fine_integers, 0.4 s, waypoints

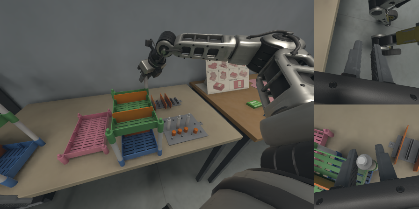R 573 -237 258, 62 16 -77, 26 -97 0, 28. L 298 190 155, -15 -55 -82, -96 27 0, 16. Base. Head -30 37. Camera 115 -44 470, 69 -40 -61, -50 -86 0
57305,-23677,25799,-28513,-3713,-10354,2769,29783,18998,15545,15823,-20803,5015,1565,0,0,0,-5275,6501

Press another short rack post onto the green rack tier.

53207,-25197,28491,-28462,-3840,-10369,2769,29798,18996,15536,15824,-20805,5015,1566,4,-4,-2,-5269,6501
